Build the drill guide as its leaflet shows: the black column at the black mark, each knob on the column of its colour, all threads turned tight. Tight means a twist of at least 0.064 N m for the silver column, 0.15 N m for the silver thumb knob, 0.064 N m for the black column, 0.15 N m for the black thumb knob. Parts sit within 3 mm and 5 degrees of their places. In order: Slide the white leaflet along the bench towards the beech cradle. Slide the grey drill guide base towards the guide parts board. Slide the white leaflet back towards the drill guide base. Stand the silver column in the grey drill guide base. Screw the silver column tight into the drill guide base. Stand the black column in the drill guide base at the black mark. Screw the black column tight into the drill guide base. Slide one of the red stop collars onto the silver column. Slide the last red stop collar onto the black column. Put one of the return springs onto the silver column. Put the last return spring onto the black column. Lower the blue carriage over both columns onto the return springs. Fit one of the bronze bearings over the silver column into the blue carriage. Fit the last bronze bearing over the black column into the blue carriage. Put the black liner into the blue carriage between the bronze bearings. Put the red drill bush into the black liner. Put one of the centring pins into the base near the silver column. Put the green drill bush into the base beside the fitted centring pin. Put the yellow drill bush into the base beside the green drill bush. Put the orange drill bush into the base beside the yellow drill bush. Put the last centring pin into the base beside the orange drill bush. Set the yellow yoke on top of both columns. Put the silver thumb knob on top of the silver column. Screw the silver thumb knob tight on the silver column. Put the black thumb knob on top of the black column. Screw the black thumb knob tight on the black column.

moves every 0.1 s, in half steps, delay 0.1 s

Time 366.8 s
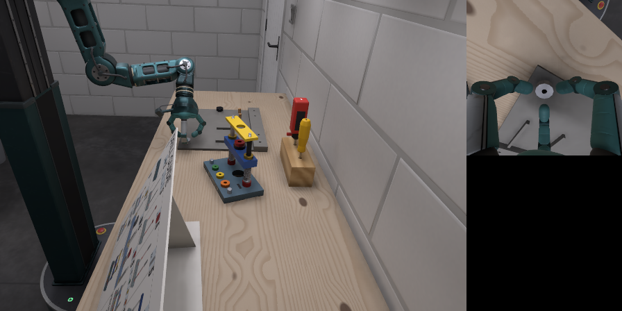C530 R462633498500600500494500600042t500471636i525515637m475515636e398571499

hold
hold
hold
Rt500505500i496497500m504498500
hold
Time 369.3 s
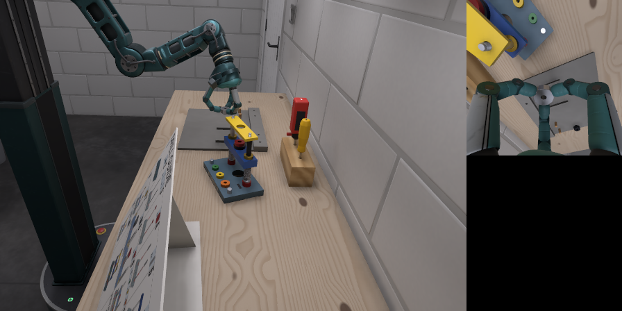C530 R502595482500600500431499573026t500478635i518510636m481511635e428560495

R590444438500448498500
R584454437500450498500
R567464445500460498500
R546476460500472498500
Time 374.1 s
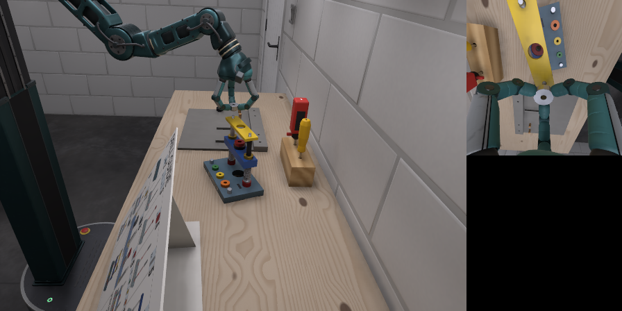C530 R503587463500600500407500537026t500478635i518510636m482511636e424546482

R501510498i493493495m506494496
R501510498i493493495m506494496
R500510500i493493495m506494496
R498510500i493493495m506494496
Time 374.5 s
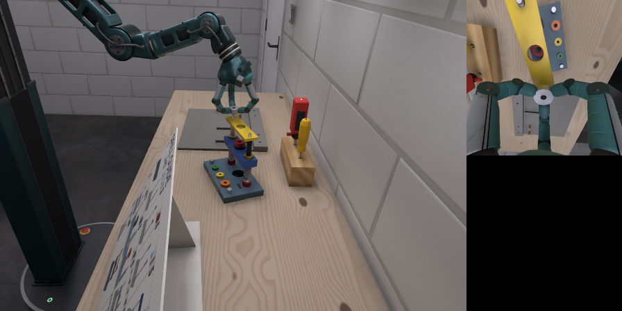C530 R504589463500600500407500537026t500478635i518510636m482511636e424547482

R498510500i493493495m506494496
R500510500i493493495m506494496
Ri493493495m506494496
Ri493493495m506494496
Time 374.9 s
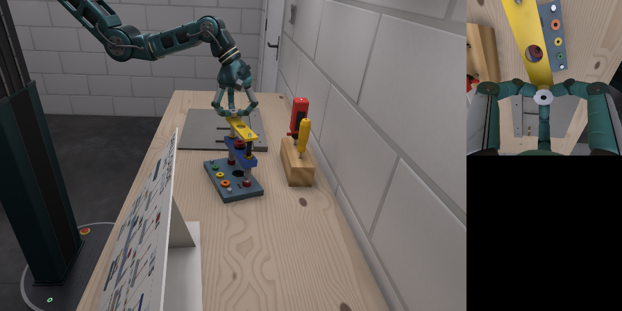C530 R503591463500600500407500537026t500478635i518510636m482511636e424547482

Ri493493495m506494496
Ri493493495m506494496
R500500500i493493495m506494496
Ri493493495m506494496
Ri493493495m506494496
Ri493493495m506494496
R500500500500522500500i493493495m506494496
R500502500500568502500i493493495m506494496
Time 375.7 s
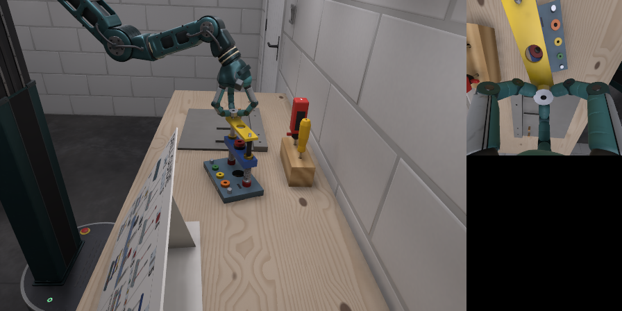C530 R503591463500600500408500539026t500478635i518510636m481511636e424547482

R500502500500602502500i493493495m506494496
R500502502500614500500i493493495m506494496
R500500500500608498500i494493495m506494496
R500500500498592500500i494493495m506494496
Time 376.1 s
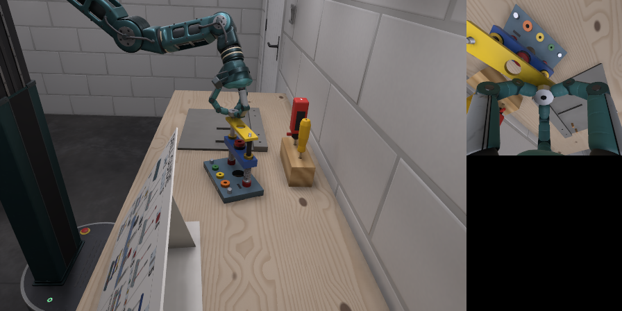C530 R503591463500600501466500594026t500478635i518510636m481511636e432538486

R502500500500578500500i494493495m506494496
R502500500500564500500i494493495m506494496
R500500500500536500500i494493495m506494496
Ri494493495m506494496
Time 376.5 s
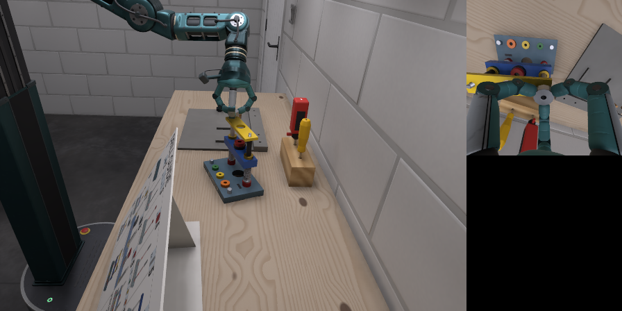C530 R504591463500600500511500599026t500478635i518510636m481511636e440525487

Ri494493495m505494496
R500500500500500500500t500505498i494493495m505494496
Ri494493495m505494496
Ri494493495m506494496
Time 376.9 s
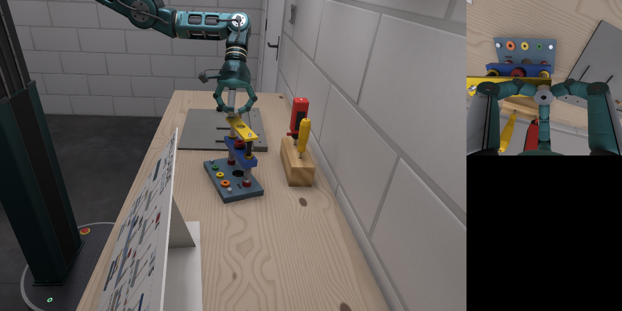C530 R504591463500600500512500599026t500478635i518510636m481511636e440525487

R500498500i494493495m506494496
R500494500i494493495m505494496
R500490500i494493495m505494496
Ri494493495m505494496
Ri494493495m506494496
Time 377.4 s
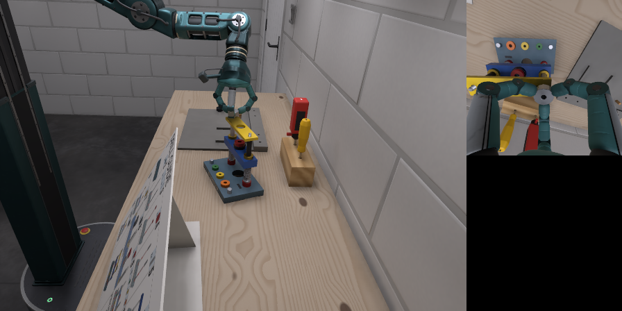C530 R504591463500600500511500599026t500478636i518510636m481511636e440526487

Ri494493495m506494496
Ri494493495m506493496
Rt500505497i494493495m506493496
Ri494493494m506493495
Ri494492494m505493495
Ri494492494m505493495
R498498500i494492495m505493495
Ri494492495m505493495
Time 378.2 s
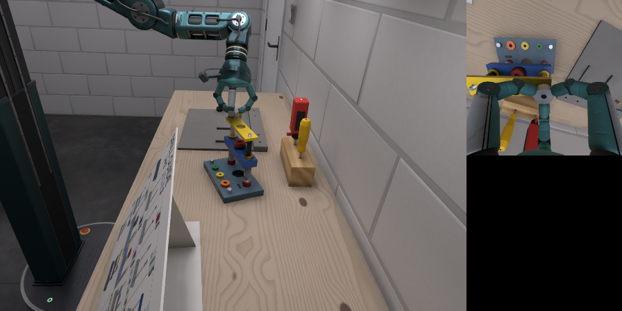C530 R504591463500600500511500599026t500478636i518510636m482511636e440526487

Ri494492495m505493495
Ri494492495m505493495
R500500500i494492495m505493495
Ri494492495m505493495
R498498500i494492495m505494496
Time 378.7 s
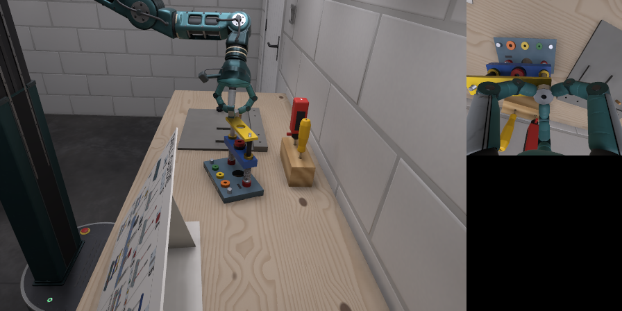C530 R504591463500600500511500599026t500478636i518510636m482511636e440525487

Ri494492495m505494496
Ri495494496m505494496
R500496500500498500500t500502499i498497498m502498498
R500492500500496500500t500499500i501500500m499500500
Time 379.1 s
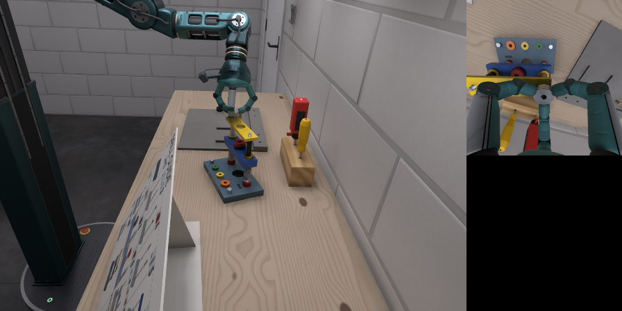C530 R504591463500600500511500599026t500478636i518510636m482511636e440526487

R500492500500492500500
R500494500500486500500t500498500i501501500m499501500
R498502499511458502500t500498500i502501500m498501500
R498508499523424503500t500495500i504502500m496502500
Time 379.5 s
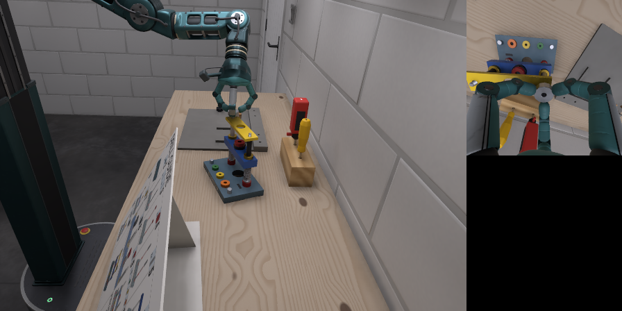C530 R504590463500600501501499600030t500476636i520511637m480511636e438530486

R499506496529406508500t500495500i505503500m496503500
R501502496526400512500t500497500
R501500498522400513500
R502500500515402513500
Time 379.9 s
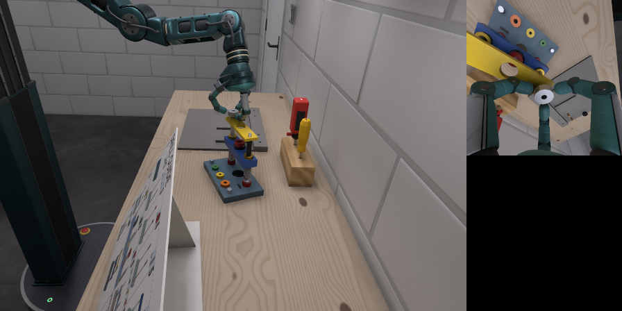C530 R503591463488598515445481581039t500471636i524514637m476514636e436532481

R502498501508432508500
R500498500503472503500
hold
hold
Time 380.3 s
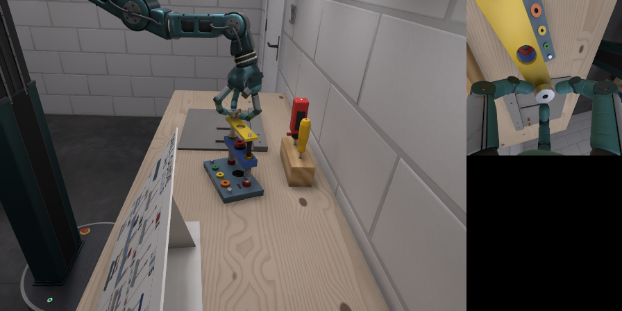C530 R503590463474596513415471544040t500471636i525514637m476514637e439525477

Rt500503500i498499500m502499500
Rt500506500i495497500m504497500
hold
Rt500504500i495497500m504497500
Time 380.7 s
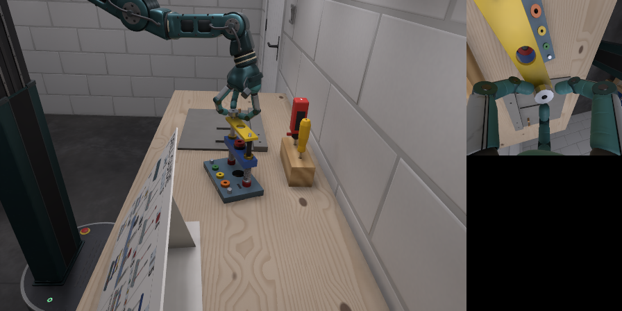C530 R503590463474596514415471544034t500475636i522513637m478513637e439525477

Rt500499500i498499499m501499499
Rt500503498i493496496m506496496
Rt500507495i489494492m511494492
hold
R500498500500504500500t500507496i490494494m510494494
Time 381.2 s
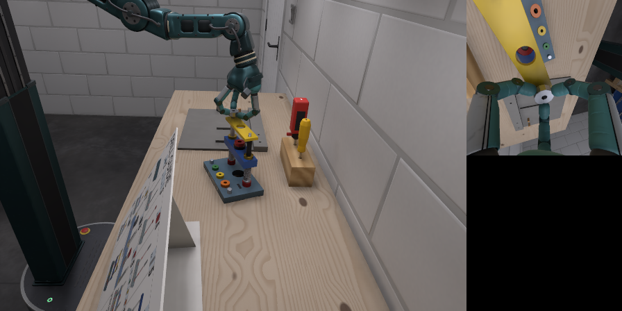C530 R503591463474596514415471545027t500478635i518510636m481511635e439526477

R500498500500540500500t500506498i492495496m508495496
R500498500500586500500t500505498i493496496m508495497
R500498500500610500500m507495497
R500500500500618500500
